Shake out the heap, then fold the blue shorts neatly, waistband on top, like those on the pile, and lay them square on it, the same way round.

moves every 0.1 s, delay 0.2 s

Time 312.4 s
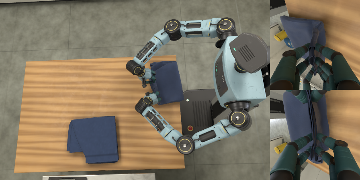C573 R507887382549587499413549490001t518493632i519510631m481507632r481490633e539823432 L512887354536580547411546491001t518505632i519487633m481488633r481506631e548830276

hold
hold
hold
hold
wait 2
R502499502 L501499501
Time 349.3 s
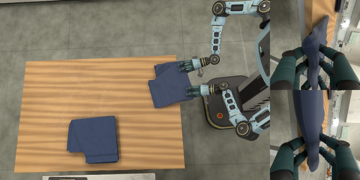C573 R554900404405527485473404496011t518485631i519513631m481513631r481486631e616844476 L564899363409540505460409496003t519508632i519488632m481489632r481509631e628844293

Rt500505500i500495500m500494499r500507499
Rt500506500i500494500m500493499r500508499
Rt500507499i500493499m500492499r500506499
Rt500504499i500495498m500495498r500506498
Rt500511495i500485493m500485493r500516493
Rt500517492i500476487m500476487r500525487
Rt500520490i500471484m500471484r500530483
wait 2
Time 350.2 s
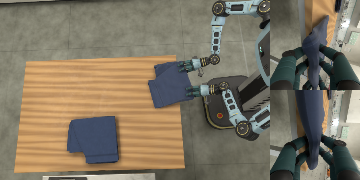C573 R554900404405527485473404496003t519490632i519509632m481510632r481490633e616843476 L564899363409540505460409496003t519508632i519488632m481489632r481509631e628844293

R501495500501500498500 L501496500501500499500
R500491500502500495500 L500491499502500497500
R499484499503501491500 L499484499503501495500
R498478498504501489500 L497480498504501493500
R497474498505501487500e489480507 L495476497504501492500e494481488
R495472498505501486500e487478505 L494474497504501492500
R494472497504501486500e487478503 L493472497504501491500
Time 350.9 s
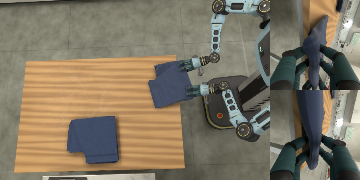C573 R554896404408536487465407494003t519489632i519509632m481509632r481490633e615840479 L564895363411545506455411494003t519508632i519488632m481489632r481509631e628842291

R494471497504501486500 L492472497504500491500
R494469496504501486500 L491470497505500491500
R493468496505501486500 L491469496505501492500
R491466496504501486500 L489467496504502490500
R489464495504502487500 L487465495503502489500
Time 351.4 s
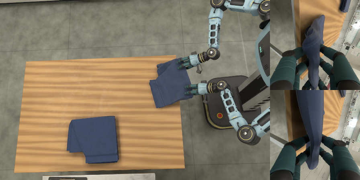C573 R551884403417555490446416489003t519489632i519509632m481509632r481489633e610831480 L560884362418556509443418489004t519508632i519488632m481489632r481509631e625833286

R488463495503502487500e485477491 L484464495503502488500
R486463495503502488500e485477489 L483463494503502488500
R485464495503502488500e486477488 L482463494503502488500
R484464494502502488500 L482463494503502488500t500483491
R484464494502502488500 L481464494503502488500
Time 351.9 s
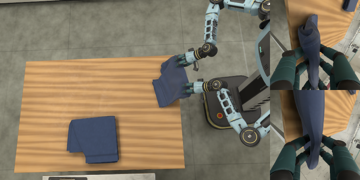C573 R547870402429570495431429487003t519489632i519509632m481509632r481489633e604822478 L554870360428568514431429487004t519508632i519488633m481489632r481508631e623823282

R483465494502502489500 L481465494503502489500
R483466494502502490500 L480465495503502490500
R483466494502502491500 L480465494502502491500
R482466494502502492500 L479466494502503492500
R482466494501502493500 L478466493501503493500
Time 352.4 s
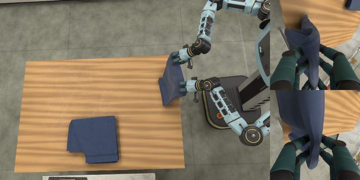C573 R540857400441581499420441487003t519489632i519509632m481509632r481489633e599814471 L547857358439578518420441487003t518507631i519487633m481489633r481508631e619813283

R481467494501503493500 L478467493501503493500
R481468494501503494500 L478468493501502493500
R480468493501503494500 L477468493501502493500
R479469493501502494500 L476469493501502494500
R479470493501502494500 L476469492501502494500
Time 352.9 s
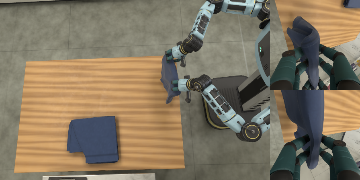C573 R531842397452588503413452489003t519489632i519509632m481509632r481489633e594807462 L536842355451585522413452490003t518507631i519487633m481489633r481508631e615806288

R480471493501502494500 L477471493501502494500
R484476494501502495500 L481475494501501495500r500476486
R488482496 L486482496501501497500
R494489498 L493489498i500530484
R498494500500500500500
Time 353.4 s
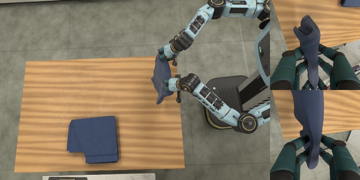C573 R522831395460592505408461492003t519489632i519509632m481508632r481489633e592799448 L526831353460588524408461492003t518507631i519487633m481489633r481508631e609800297

hold
R502499501
hold
hold
hold
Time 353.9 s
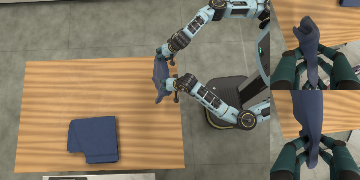C573 R520828394462592505408463492003t519489632i519509632m481508632r481489633e592797444 L523828352462589525408462492003t518507631i519487633m481489633r481508631e608798300

hold
hold
hold
R502499501
hold
hold
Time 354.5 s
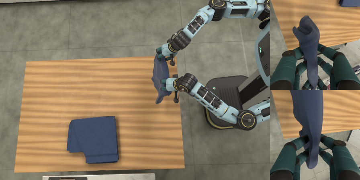C573 R520828394462592505408462492003t519489632i519509632m481508632r481489633e592797445 L523828352462589524408462492003t518507631i519487633m481489633r481508631e608798300

hold
B500498501
B501495504
B502490507
L502499502 B503485511
B504480514
B505476517
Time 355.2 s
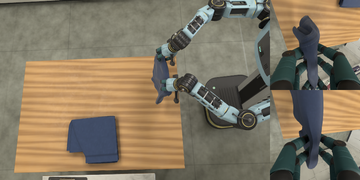C573 R519828394462592505408462491003t519489632i519509632m481508632r481489633e591797446 L523828352461589524408462491003t518507631i519487633m481489633r481508631e608798301

B506471520
B507467523
R502499502 B508463527
B509459529
B510455532
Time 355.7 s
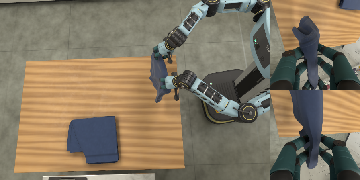C573 R515828396462592503409462485003t519489632i519509632m481508632r481489633e583797453 L522828355460589521409462485003t518507631i519487633m481489633r481508631e610798309

B511452535
B512449537
B512445539
B513442542
B514439544
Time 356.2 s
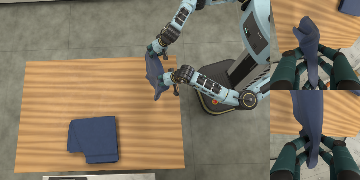C573 R507828399462592498411462474003t519489632i519509632m481508632r481489633e567797464 L519828359457589516411462474003t518507631i519487633m481489633r481508631e612798324

B515437545
B515434547
B516432549
B517431550
B517430550
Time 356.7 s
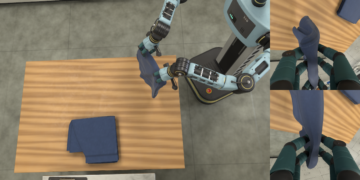C573 R497828402462592492416462461003t519489632i519509632m481508632r481489633e545797475 L514828363456589510416462461003t518507631i519487633m481489633r481508631e611798345

B517428551
B517427552
B517427553
B518427553
B518426553
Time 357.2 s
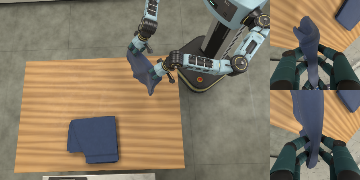C573 R483828402465592485425462446003t519489632i519509632m481508632r481489633e516797484 L508828368455589501425462446003t518507631i519487633m481489633r481508631e607798369

B518427553
B517428552
B517428551
B517429550
B516431550
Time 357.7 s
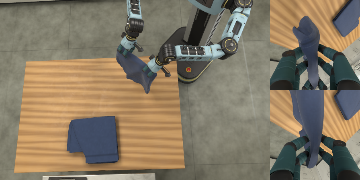C573 R468828400469592478438463431003t519490632i519509632m481508632r481489633e486797487 L499828372455589492438462431003t518507631i519487633m481489633r481508631e597798392

B516433548
B515435547
B515438545
B514440543
B513443541
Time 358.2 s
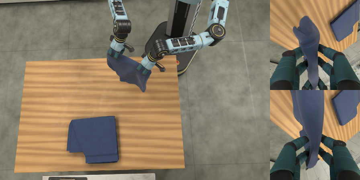C573 R456828396473592473452462421003t519490632i519509632m481508632r481489633e458797484 L492828374458589484451462421003t518507631i519487633m481489633r481508631e584798411

B512446539
B511449536
B511452534
B510456532
B509460529
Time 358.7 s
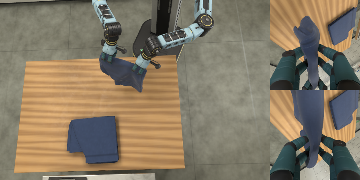C573 R446828391478592469464463415003t519490632i519509632m481508632r481489633e435797478 L485828374461589477464462415003t518507631i519487633m481489633r481508631e571798425

B507464525
B506469522
B506473520
B505477517
B504481513
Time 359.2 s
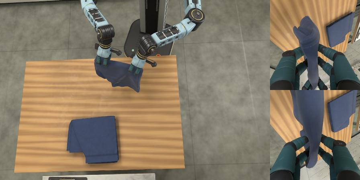C573 R440828386481592467473463411003t519490632i519509632m481508632r481489633e420797472 L480828374463589474473462411003t518507631i519487633m481489633r481508631e561798433

B503486510
B502491507
hold
B502498501
B505496502
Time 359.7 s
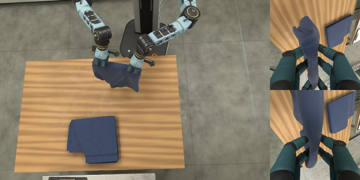C573 R438828384483592466477463410003t519490632i519509632m481508632r481489633e414797469 L479828374465589472477462410003t518507631i519487633m481489633r481508631e556798436

B511493504
B516489506
B522485508
B527482510
B531480512
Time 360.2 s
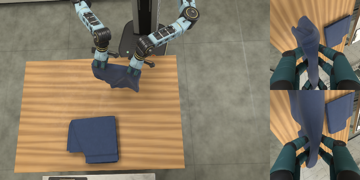C573 R437827380483592466478462410003t519490632i519509632m481508632r481489633e411797464 L478828370464589471478462410003t518507631i519487633m481489633r481508631e553798434

B535477514
B539474515
B543471516
B546469517
B549468519
